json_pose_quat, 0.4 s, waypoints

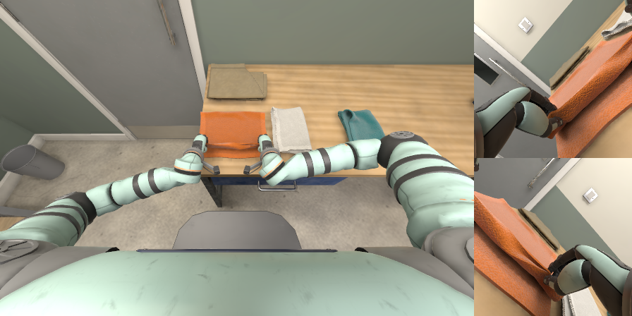R 442 -94 838, 40 1 -92, 92 -1 40, 0, tips 13 37 102, 18 50 105, 4 48 104. L 442 127 838, 40 0 -92, -92 1 -40, 0, tips 15 -37 102, 18 -49 105, 6 -48 104. Base. Head 0 57. Camera 110 0 1379, 46 0 -89, 0 -100 0
{"right": {"position": [0.442, -0.094, 0.838], "rotation": [0.141, 0.694, 0.691, 0.146], "gripper": 0.000, "thumb": [0.013, 0.037, 0.102], "index": [0.018, 0.050, 0.105], "middle": [0.004, 0.048, 0.104]}, "left": {"position": [0.442, 0.127, 0.838], "rotation": [0.145, -0.690, 0.694, -0.144], "gripper": 0.000, "thumb": [0.015, -0.037, 0.102], "index": [0.018, -0.049, 0.105], "middle": [0.006, -0.048, 0.104]}, "base": [0.000, 0.000, 0.000], "head": [0.000, 1.000]}

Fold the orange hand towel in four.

{"right": {"position": [0.442, -0.095, 0.839], "rotation": [0.139, 0.694, 0.691, 0.143], "thumb": [0.018, 0.069, 0.081], "index": [0.016, 0.024, 0.092], "middle": [0.004, 0.037, 0.099]}, "left": {"rotation": [0.144, -0.690, 0.695, -0.141], "thumb": [0.019, -0.067, 0.082], "index": [0.016, -0.023, 0.091], "middle": [0.004, -0.037, 0.099]}, "head": [-0.002, 0.999]}
